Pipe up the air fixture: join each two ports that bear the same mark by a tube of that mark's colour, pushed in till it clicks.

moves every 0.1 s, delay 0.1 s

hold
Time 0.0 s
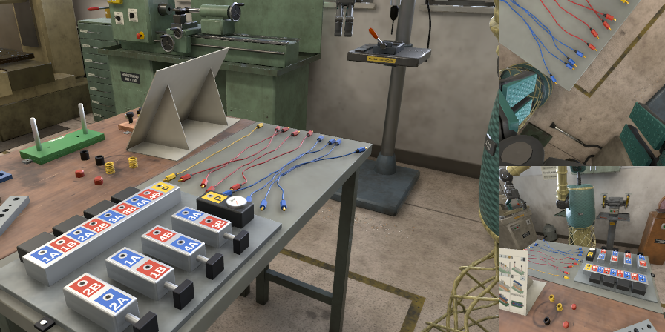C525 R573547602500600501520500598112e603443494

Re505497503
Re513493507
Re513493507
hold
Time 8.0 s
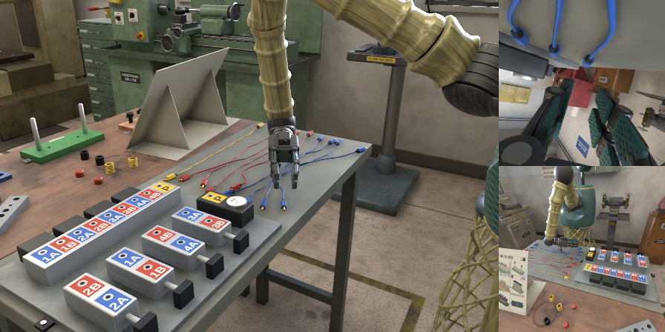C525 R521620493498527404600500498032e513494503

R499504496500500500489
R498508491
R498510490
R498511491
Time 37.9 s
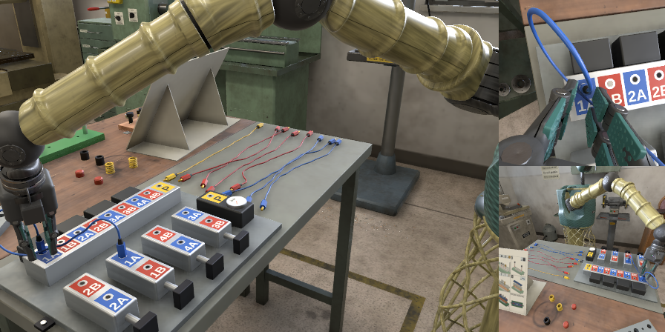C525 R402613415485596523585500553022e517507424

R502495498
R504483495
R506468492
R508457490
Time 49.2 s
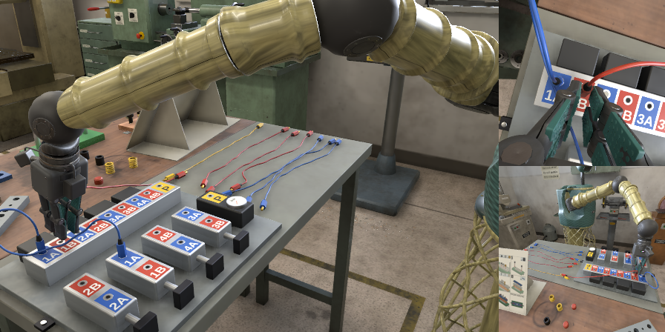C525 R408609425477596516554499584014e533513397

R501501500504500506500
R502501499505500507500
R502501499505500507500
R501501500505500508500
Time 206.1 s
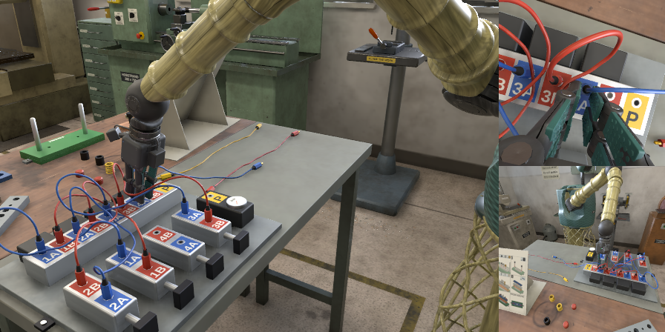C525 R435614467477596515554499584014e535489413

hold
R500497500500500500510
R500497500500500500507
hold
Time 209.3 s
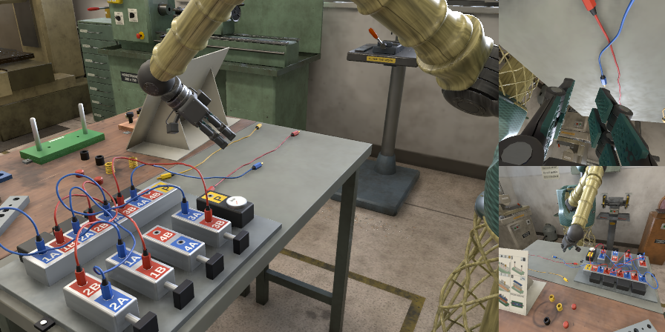C525 R481600518565572527462500592032e521484447

R518506520506487488500
R518507519507487488500
R518508519508487488500
R518509518509487489500
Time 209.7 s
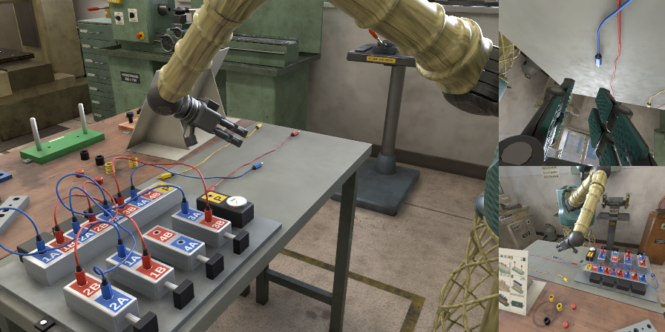C525 R489603527569556546445501583032e518491441

R518511518509486489500e495532470
R517515516509486490500
R515520513510487491500
R510524509509490493500
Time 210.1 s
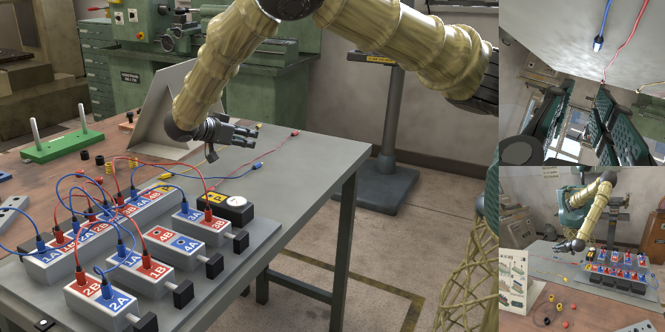C525 R497609535566537566429501571032e516505430

R505526504505494495500
R502520500502496498500
R501509500501498500500
R501501499
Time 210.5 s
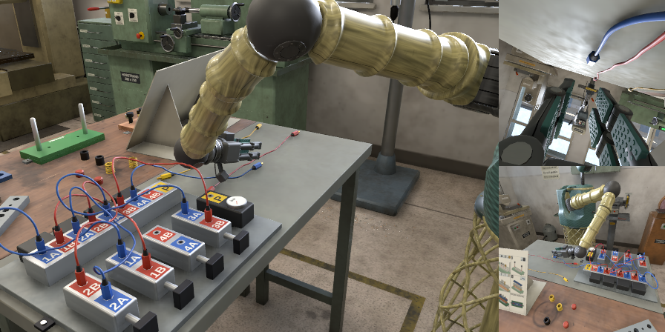C525 R498619536562528574423501564032e513519423

hold
hold
hold
hold
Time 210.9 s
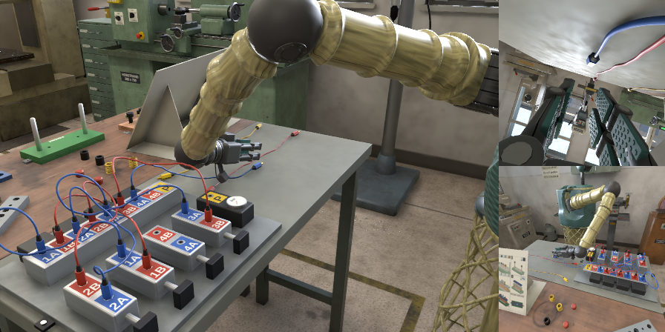C525 R498618536562528574423500564032e513520422

R500499500
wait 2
R500500500
hold
R501501500500500500490
R504506503
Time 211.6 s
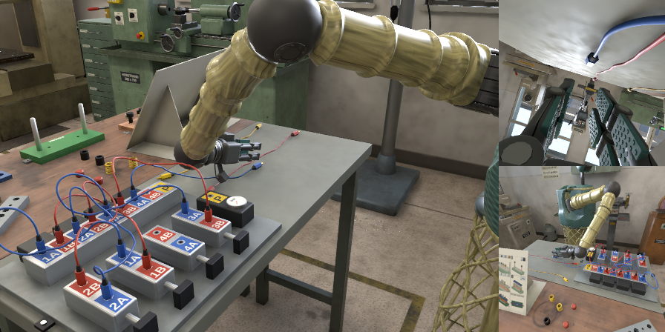C525 R498619536562528574423500564032e513520422

R506512505500499500500
R505516505
R504517504
R503516502
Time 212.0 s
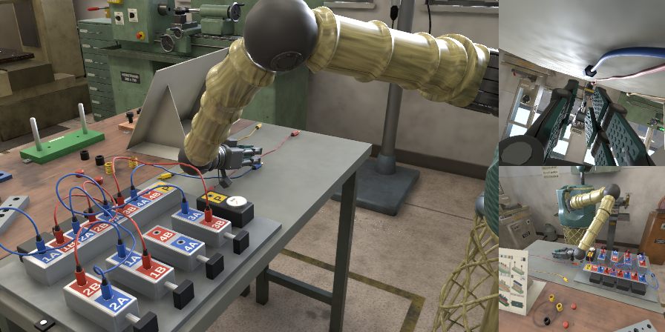C525 R500624538561528574423501564022e512523423

R502513501
R501508500
R500504499
R500502499500499501500
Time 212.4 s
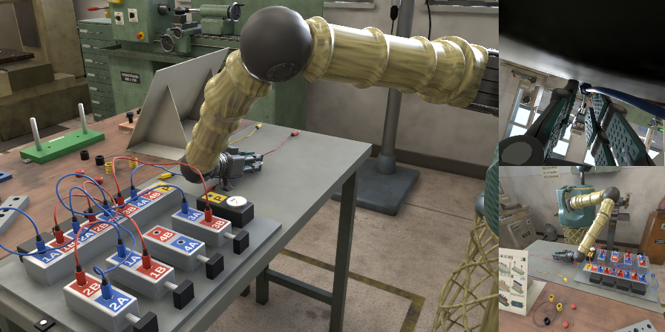C525 R501629539561527574423500564022e510528424

hold
R500502499500500500478
hold
hold
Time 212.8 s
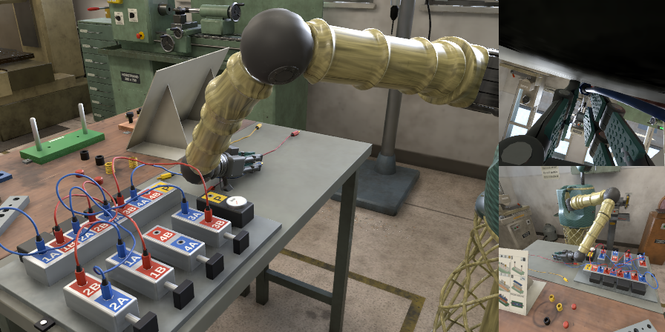C525 R500629539561527575423499563015e510529423

hold
hold
hold
R501489499498500501500
R501475500497501502500
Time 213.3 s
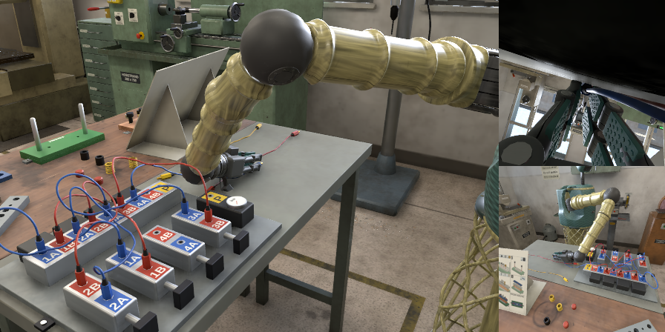C525 R500629539561527575423499563014e510529423

R501461501494502505500
R503455500490504508500
R502455496488505510500e521430521
R501459492487505511500e525433522
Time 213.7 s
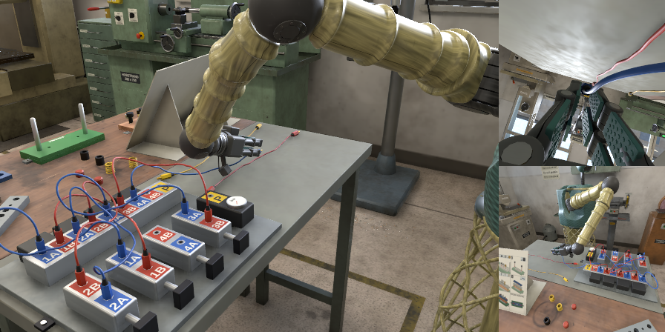C525 R501615539560538570424500565014e515508428

R499464484487506512500
R498467479487506513500
R497471474488506513500
R496476469488507512500
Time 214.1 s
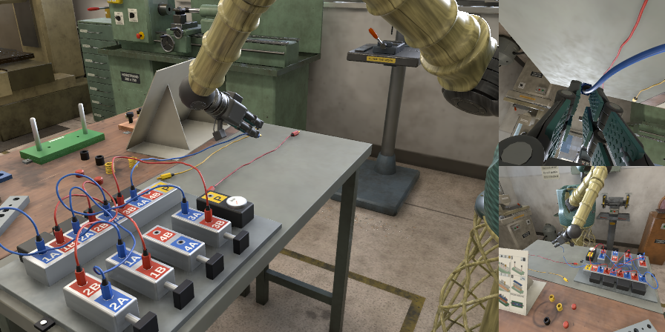C525 R501600534557559557429500571014e528480437

R495480466488507512500
R495482464488507513500
R495484462489508514500
R495486460490509514500
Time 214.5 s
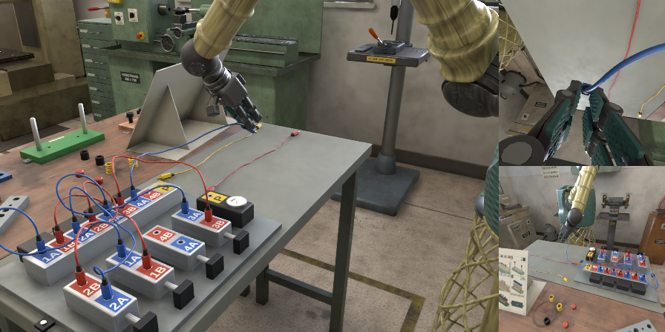C525 R498589519547580538437500578014e543461444

R495488458490509513500
R495489456490509513500e531478504
R495490455491510514500
R496491453492511514500
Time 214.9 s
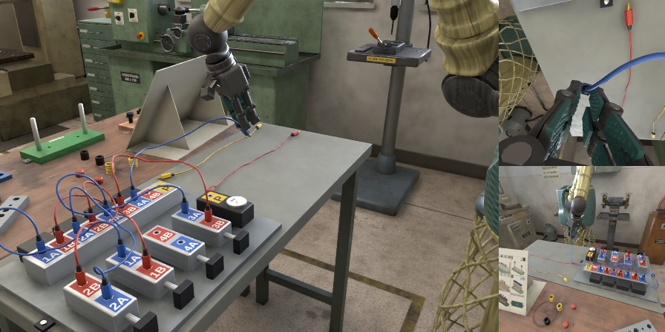C525 R496584501532593520448500585014e557450447

R496493451493512513500
R494494450494513513500
R493496449495513513500
R493497448495514512500
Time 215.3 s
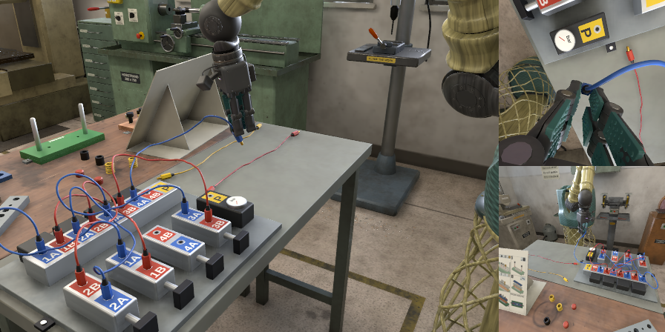C525 R494580480515599506464500593014e570443445

R490498448496515512500e521500473
R487499448497515512500
R484502448498515511500
R481505449499516510500
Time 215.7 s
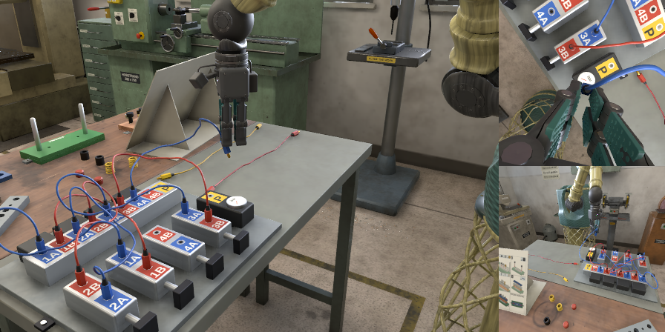C525 R489579458497600499485500599014e579443433

R477510452500516510500
R474515455500516510500e500526453
R474526461500516509500e493530456
R476535467501515508500e484527470
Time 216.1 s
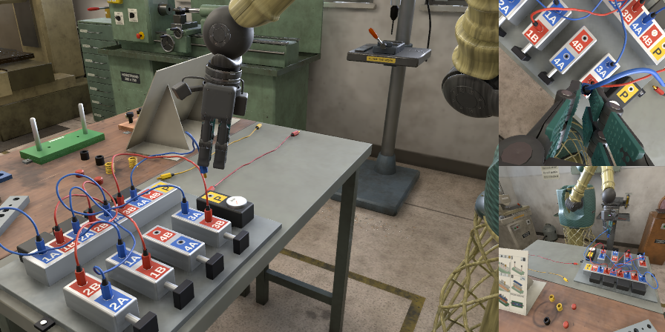C525 R479582437482598502509500600014e582451415

R481543478501511506500e476524483
R486546488501507504500
R491541494500503502500
R494531496
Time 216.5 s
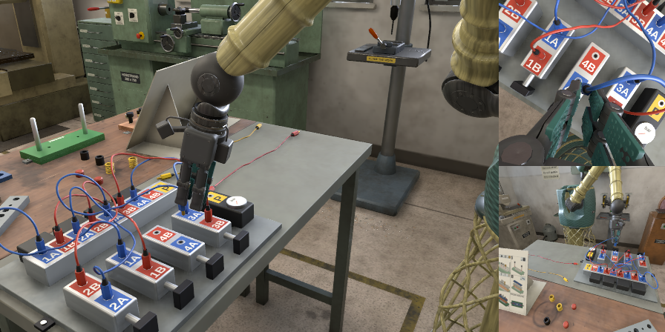C525 R471599427474596507525500597014e573463404

R497517499
R500506500
hold
hold
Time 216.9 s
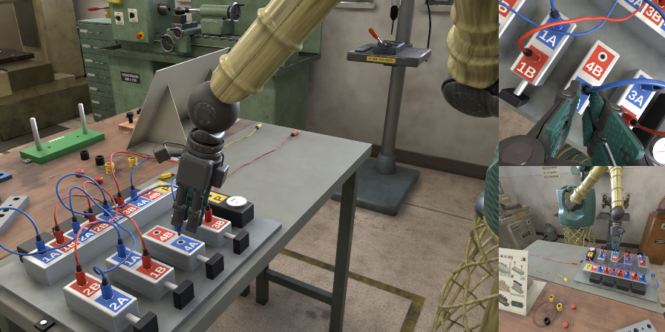C525 R469607426473596507526500597014e567466405

hold
R500504500
R501508499
R501508499
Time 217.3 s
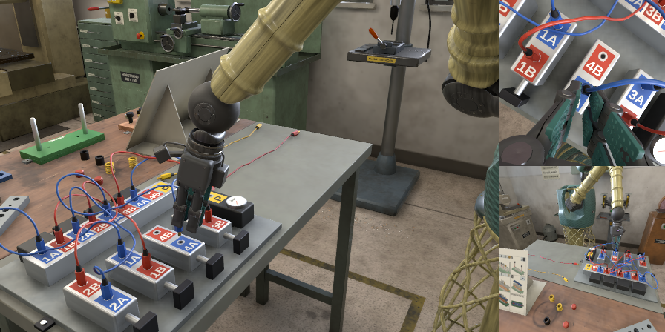C525 R469608426473596507526500597014e567466405

R501506499
R501505500
R501505500
R500505500
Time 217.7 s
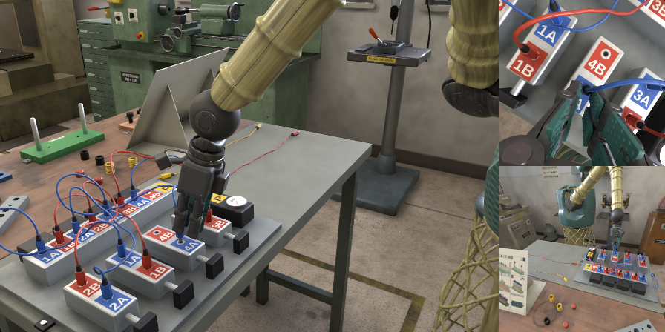C525 R469611426473596507526500597014e565467405

R500505500
hold
hold
hold
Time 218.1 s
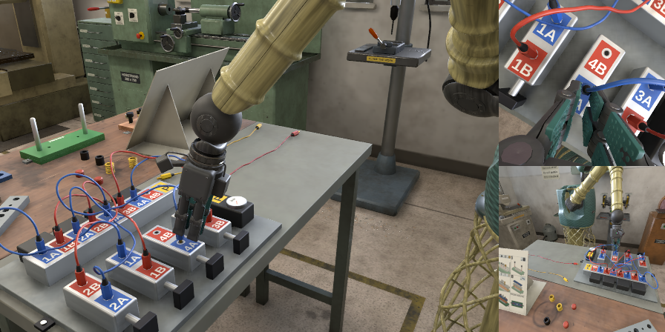C525 R469612426473596507526501597014e564467406

R500507500
R500512500
R500515500
R499516500
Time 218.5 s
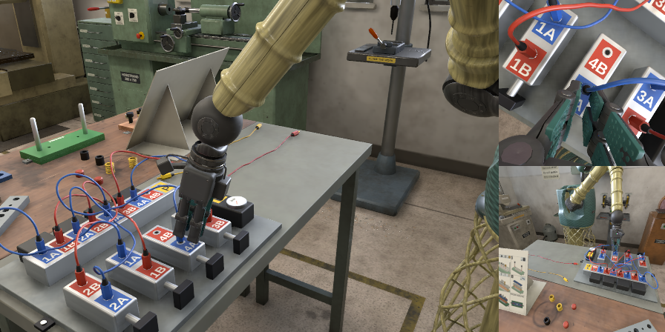C525 R469613426472596507526501597014e563468406

R499520500
R499522500
R499521500
R499517500
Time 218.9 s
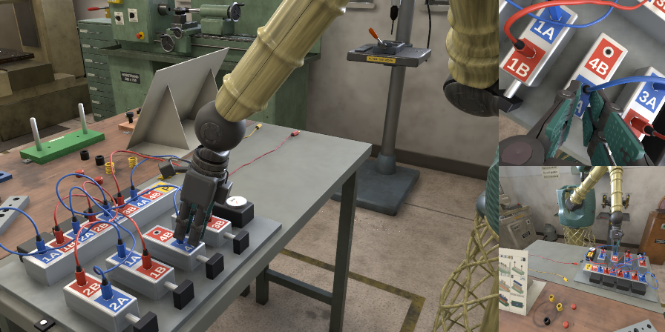C525 R469615426470595508526500597014e562469406

R499513500
R499508500
R500503500
R500499500
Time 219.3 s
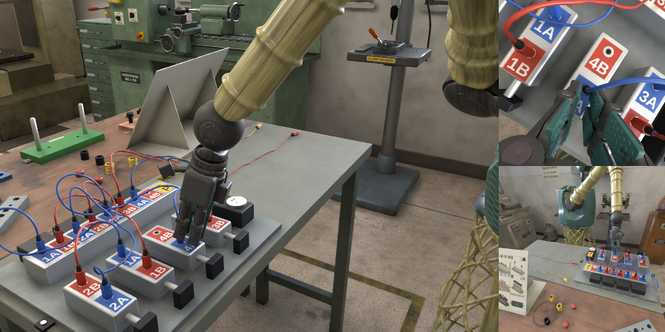C525 R469615426471596507526500597014e562469406

R500498500
R500498500
hold
hold
R500498500500500500510
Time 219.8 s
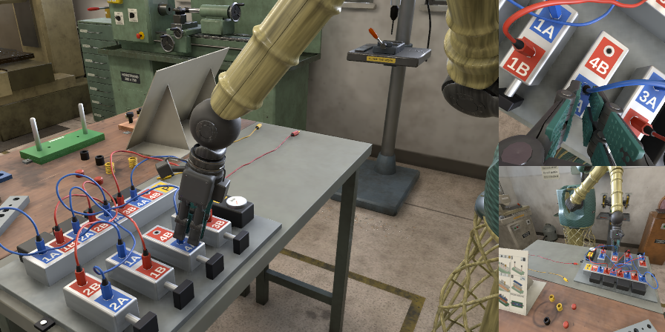C525 R469615426473596507526500597014e562468406

R500498500500500500507
hold
hold
R502494499
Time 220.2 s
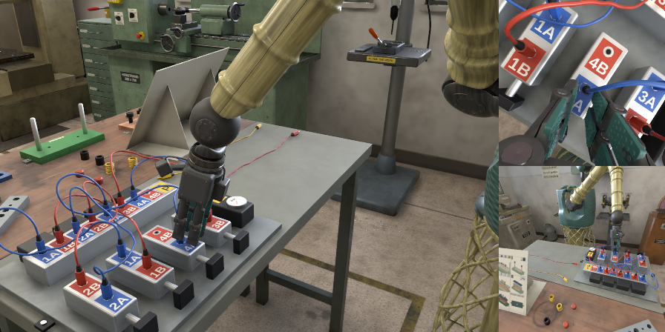C525 R469614426473596507526500597022e562468406

R506482498e517493494
R510468498e529488492
R513456497e537482495
R513451497500501498500e534476507
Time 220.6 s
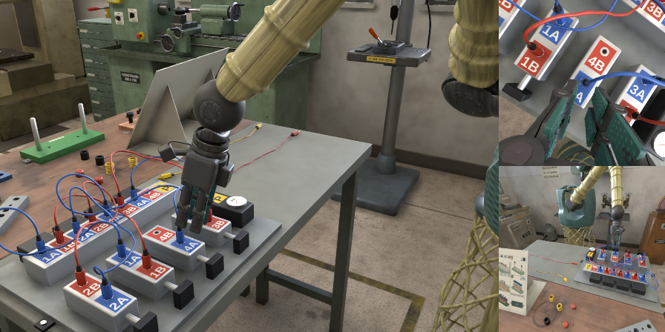C525 R472604425473596507526501597022e569465404

R511452497499502495500e525473520
R508459503497504490500e512479522
R505469512496506486500e497487521
R503479518495507484500e483492524
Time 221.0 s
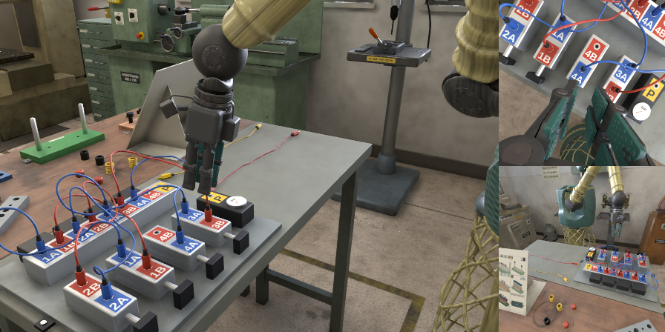C525 R477584426483598505530501595022e581455410

R502486524494508483500e475494528
R502490528493508483511e470496532
R501493529493508483500
R501495529493509484500
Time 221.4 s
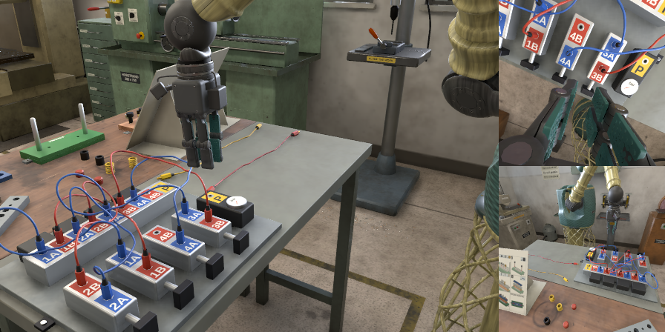C525 R478578436508600496541501591031e572452422

R500497530492509485500
R500498530491509485500
R501499531491510485500
R500499531491510486500
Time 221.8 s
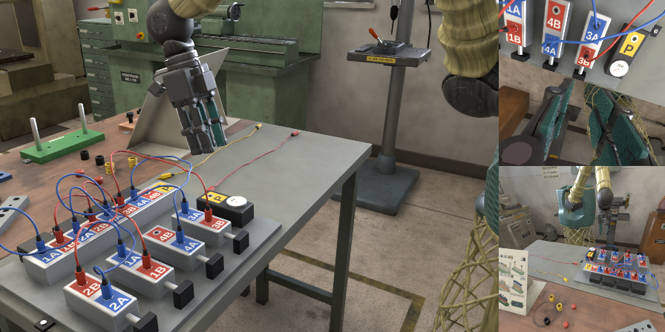C525 R478577449528594481554501584033e558452438

R500500531491511488500
R501500531491512489500e477507539
R502500531491512489500e478508539
R501501531490512489500e480509542
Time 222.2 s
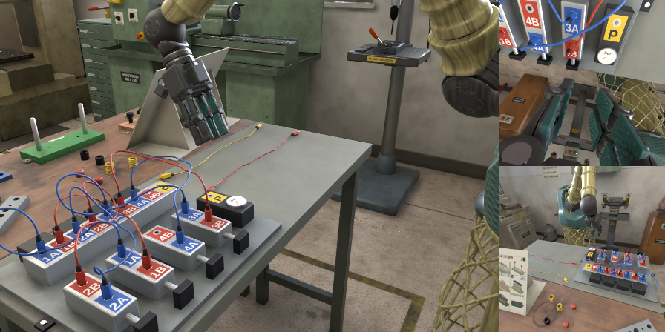C525 R478577463540584462568501574033e547454456

R500503532490513491500
R500505532490514492500
R501507531490514492500
R501509530491515493500
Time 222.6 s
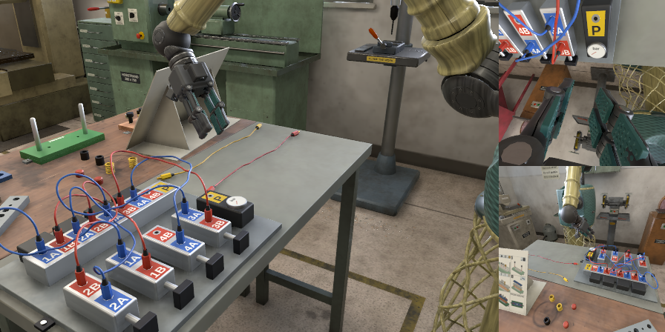C525 R478579477541570442581501558033e539458475

R500510529491516495500
R500512528491516496500
R500515527491516496500
R499517524491516497500e493514537
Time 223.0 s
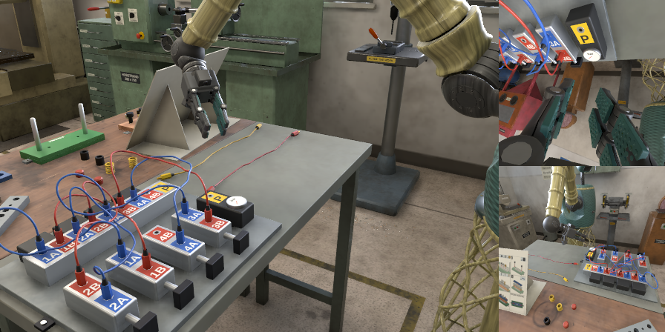C525 R478584490530558424593500537033e535463495

R499519523492517498500
R499521520492517498500
R499522518492517499500
R499523517493518500500e495516524
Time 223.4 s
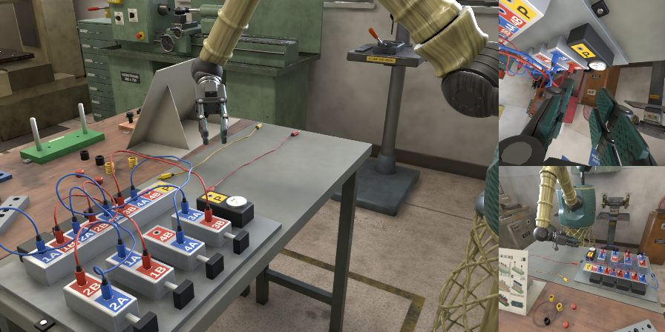C525 R477593500511546412599500512033e533469511

R498524515493518500500e489518510
R498524511493518500500e490518514
R498524509494518501500e497516525
R500524511494518501500e495518522
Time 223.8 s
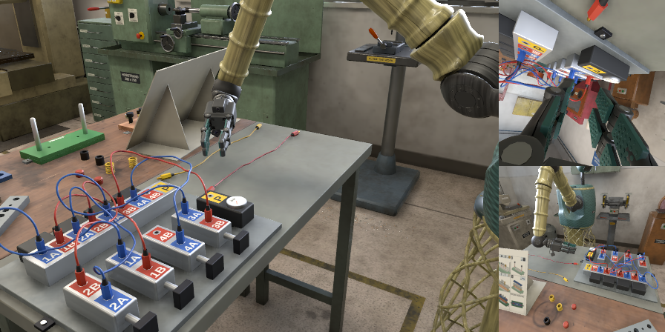C525 R476604506486536408599500485033e530477520

R499526512494518502500e488523512
R497528510495515502500e489523513
R496527509497510501500
R498519507499505500500
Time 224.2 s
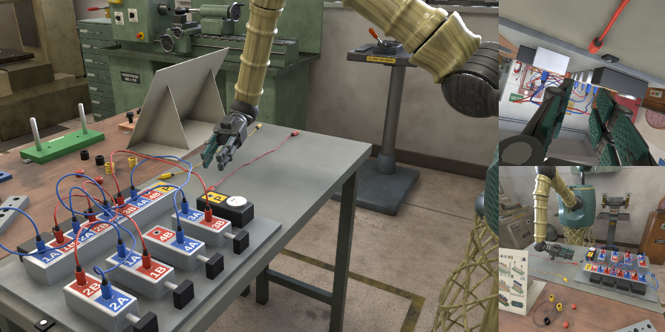C525 R475616511464528411593500462033e526486528

R501508503500502500500
hold
hold
hold
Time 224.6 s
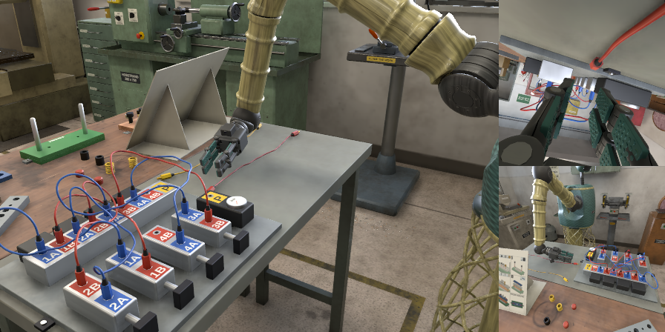C525 R474620513461527412591500459033e525490532

R503497497
hold
R502498496
R503497496
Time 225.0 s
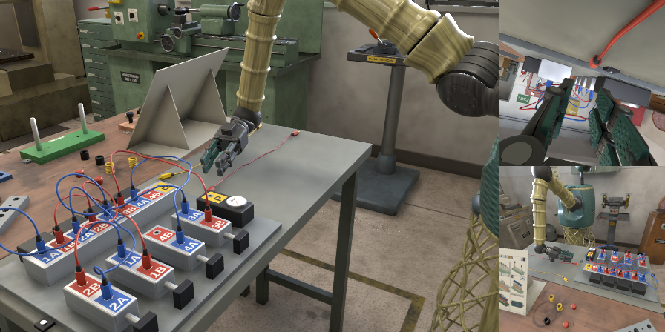C525 R474620513461528412591500459033e526489531

hold
hold
hold
hold
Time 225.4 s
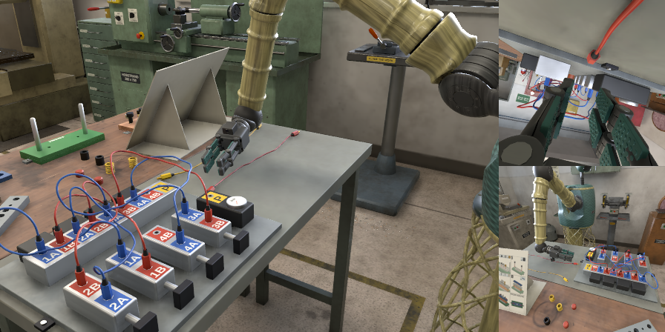C525 R475618512461528412591500459033e526488530

R497510498500500500489
R495518494500499500500
R495521494
R497520496500499500500
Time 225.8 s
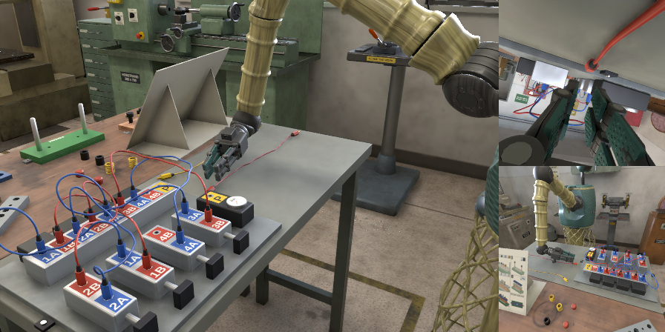C525 R475622510462528412592500460021e524493533

R500516496
R502513497
R502508496
R502504496
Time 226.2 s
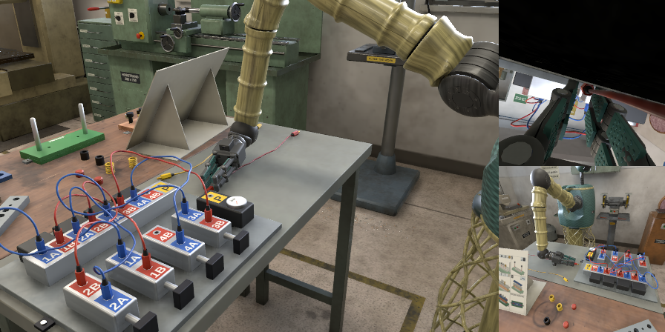C525 R473630510463527411592500461022e523498536

R502504496501500500490
R501504496501500500490
R500504497501500500479
hold
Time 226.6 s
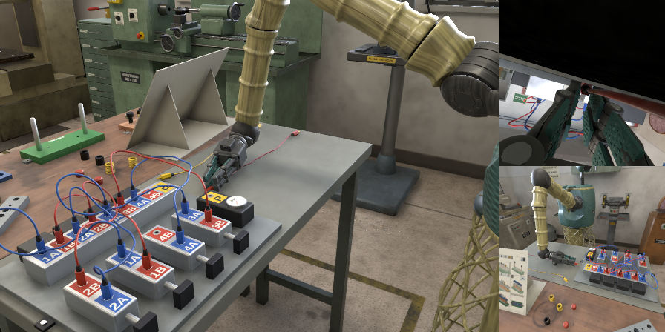C525 R474630508463527411592501461015e523499536

hold
R499504503
hold
hold
